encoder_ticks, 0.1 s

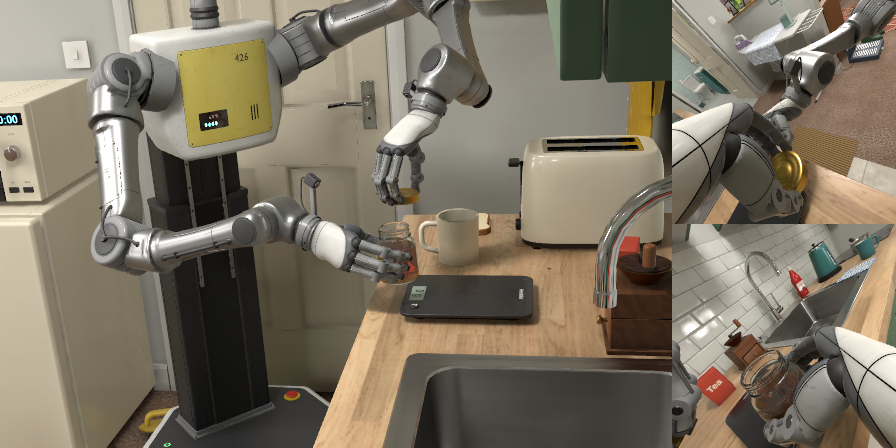R joints 36 24 -21 85 -150 33 -96, 778 -27 87, 41 85 -34, 90 -43 1, 60, tips 12 12 134, 25 87 135, 7 90 135, -11 88 131. L joints 107 42 -126 73 -5 42 100, 700 44 167, -1 0 -100, -13 99 0, 50, tips 13 -17 134, 25 -81 135, 6 -85 136, -11 -78 131. Torso joints 761. Camera 1954 -886 649, -80 50 -32, 55 83 -7
2452,2319,1804,3013,338,2426,951,60,12,12,134,25,87,135,7,90,135,-11,88,131,3267,2527,612,2880,1986,2530,3183,50,13,-17,134,25,-81,135,6,-85,136,-11,-78,131,761

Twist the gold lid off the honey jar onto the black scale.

2515,2346,1778,2889,406,2360,924,45,10,52,125,24,67,132,7,77,133,-10,83,131,3229,2478,594,2764,2018,2526,3218,35,14,-55,123,23,-59,130,6,-71,132,-10,-74,131,762
